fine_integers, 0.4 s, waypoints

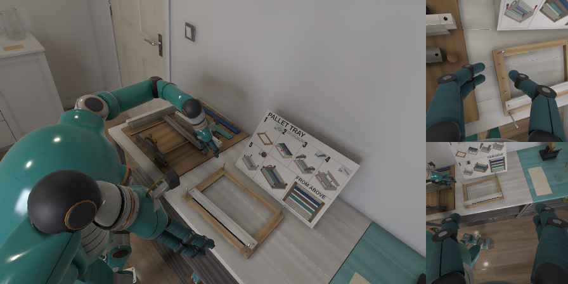R 283 -324 1258, 63 26 -73, 32 -95 -6, 126, tips 0 -75 146, 12 74 147, -12 74 147. L 513 140 949, 40 -9 -91, 26 -94 21, 41, tips 0 30 146, 12 -29 147, -12 -29 147. Base. Camera 220 -587 1683, 28 70 -66, 95 -29 10
28283,-32353,125820,-27442,-4124,-10603,12610,0,-7490,14558,1152,7363,14674,-1151,7363,14674,51278,14036,94884,28955,4472,5829,4111,0,2953,14558,1151,-2880,14689,-1152,-2858,14670,0,0,0

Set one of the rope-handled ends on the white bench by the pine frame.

28283,-32344,125822,-27451,-4123,-10600,12610,0,-7487,14559,1151,7360,14675,-1152,7360,14675,52030,21740,96014,27140,10681,5656,4106,0,2897,14552,1152,-2890,14683,-1152,-2877,14668,-18,15,1
